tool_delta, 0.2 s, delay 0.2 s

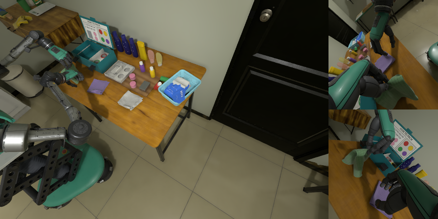R -616 705 652, 2 99 15, 15 -15 98, 34, tips 15 22 125, 21 71 125, 4 71 125, -13 71 122, -27 73 109. L -704 679 770, -1 100 -1, -88 -1 48, 0, tips 15 -40 124, 23 -52 126, 5 -50 124, -12 -47 122, -28 -49 109. Base. Camera 1528, -6 86 51, 100 7 0

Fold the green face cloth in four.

R500500500500500500499t500500500i500500500m500501500l500500500 L500523498t504466482i496521490m500508496l500500500 B500500500
